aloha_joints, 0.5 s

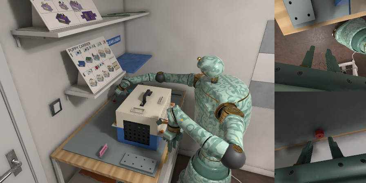R joints 99 31 -104 34 -112 58 18, 762 -441 932, 53 -22 -82, 39 92 1, 42. L joints 107 69 -83 126 143 -124 52, 398 302 1019, 0 2 -100, -76 -65 -1, 30. Torso joints 277. Base. Camera 597 1039 1728, -2 -89 -45, -100 3 -1
[1.866, 1.203, -1.452, 2.192, 2.488, -2.171, 0.904, 0.28, 1.721, 0.542, -1.809, 0.592, -1.958, 1.015, 0.306, 0.38, 0.277, 0.000, 0.000, 0.000]

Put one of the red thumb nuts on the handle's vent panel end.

[1.866, 1.203, -1.452, 2.192, 2.488, -2.171, 0.905, 0.28, 1.671, 0.520, -1.794, 0.546, -1.947, 0.969, 0.308, 0.38, 0.277, 0.000, 0.000, 0.000]
